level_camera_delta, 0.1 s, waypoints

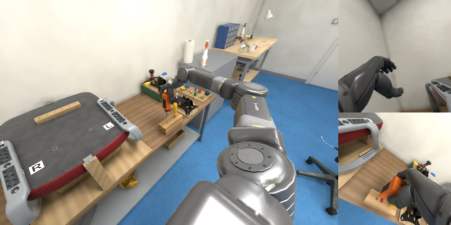R -13 464 670, -6 100 -6, -74 0 67, 36, tips 16 21 124, 24 71 126, 7 72 126, -10 43 56, -22 41 51. L -524 376 16, -65 29 70, 38 93 -3, 60, tips 15 -9 124, 21 -84 125, 4 -84 125, -13 -85 121, -28 -87 109. Base. Head -48 40. Camera 728, 0 64 76, 100 0 0

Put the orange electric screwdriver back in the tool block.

R502506500500501500486t502532490i498484496m499484495r500500500l500500500 L500500500500498500499t501499500i500500500m500499499 B500500500 E501500
